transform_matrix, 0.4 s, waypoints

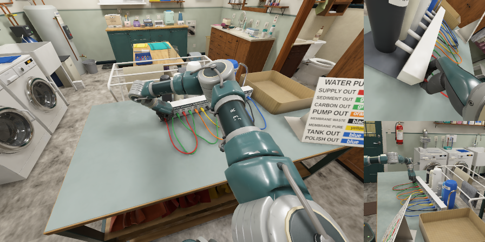R 608 -292 898, 7 2 -100, -30 -95 -4, 9, tips 14 36 123, 23 59 125, 6 60 125, -10 43 56, -22 42 51. Base. Head -36 43. Camera 120 -52 1381, 59 -43 -68, -59 -81 0
matrix: 0.951 -0.299 0.075 0.608 -0.301 -0.953 0.018 -0.292 0.066 -0.040 -0.997 0.898; gripper: 0.009; thumb: 0.014 0.036 0.123; index: 0.023 0.059 0.125; middle: 0.006 0.060 0.125; ring: -0.010 0.043 0.056; little: -0.022 0.042 0.051
base: 0.000 0.000 0.000
head: -0.627 0.749

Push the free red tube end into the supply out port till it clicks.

matrix: 0.934 -0.347 0.086 0.605 -0.349 -0.937 0.001 -0.290 0.080 -0.031 -0.996 0.897; gripper: 0.015; thumb: 0.013 0.032 0.123; index: 0.023 0.063 0.125; middle: 0.006 0.064 0.125; little: -0.021 0.041 0.052
head: -0.626 0.749
